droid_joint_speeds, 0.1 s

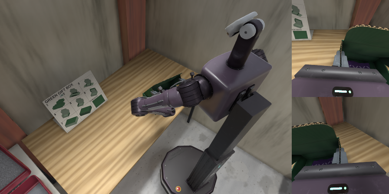R joints 38 37 -111 97 70 -51 52, 484 -140 978, 90 -5 -42, -8 -100 -5, 2. L joints 44 35 -118 96 71 -55 56, 486 129 978, 90 4 -43, 6 -100 5, 2. Torso joints 932. Base. Camera -292 684 2073, 54 -34 -77, -52 -85 1

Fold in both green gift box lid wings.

[-0.19, -0.19, -0.13, -0.34, 0.42, 0.33, -0.07, 0.97, -0.23, -0.23, -0.15, -0.41, 0.56, 0.33, -0.16, 0.97, 0.000, 0.000, 0.000, 0.00]
